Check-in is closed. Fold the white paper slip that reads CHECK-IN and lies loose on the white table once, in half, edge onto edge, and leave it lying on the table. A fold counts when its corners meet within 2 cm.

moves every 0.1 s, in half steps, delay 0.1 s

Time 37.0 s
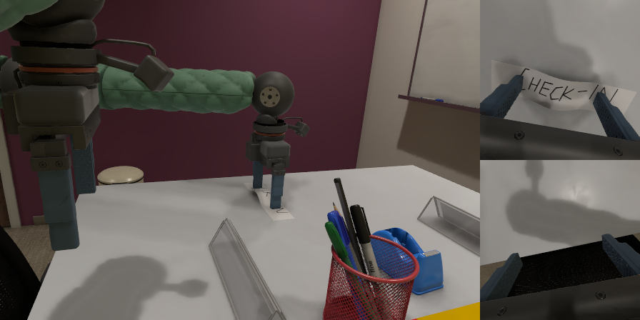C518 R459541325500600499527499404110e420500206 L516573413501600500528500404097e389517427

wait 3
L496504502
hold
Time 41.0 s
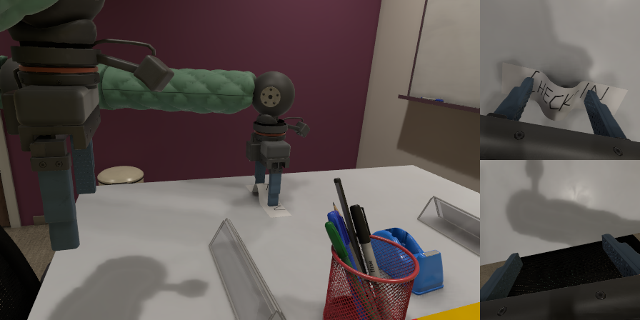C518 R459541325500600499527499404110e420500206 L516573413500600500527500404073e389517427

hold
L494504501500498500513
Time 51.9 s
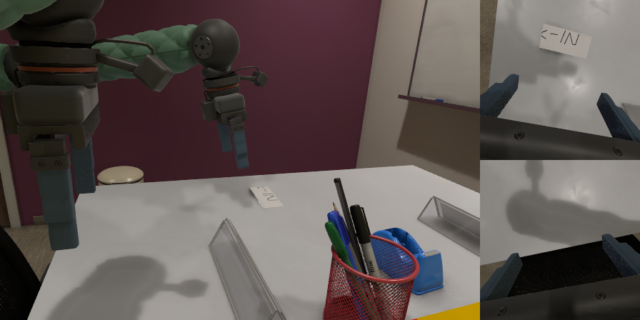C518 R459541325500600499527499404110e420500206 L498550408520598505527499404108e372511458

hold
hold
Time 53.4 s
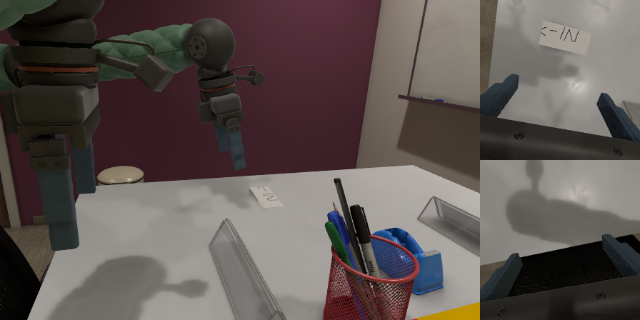C518 R459541325500600499527499404110e420500206 L497550407520598506527500404108e372511458

done
